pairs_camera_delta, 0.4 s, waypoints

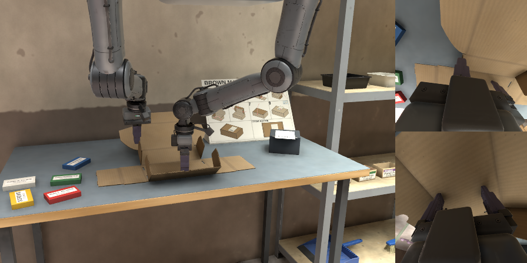R -46 123 1273, -1 97 26, -5 -26 96, 91. L -226 30 1337, -7 89 44, 95 -8 30, 0. Base. Camera 467, 0 -97 -26

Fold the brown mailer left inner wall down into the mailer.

R: position x=+7 y=+16 z=-1 rotation rx=-0.2 ry=+0.2 rz=-0.3 grip=+1 | L: position x=+17 y=+3 z=-52 rotation rx=+3.9 ry=-0.4 rz=+1.4
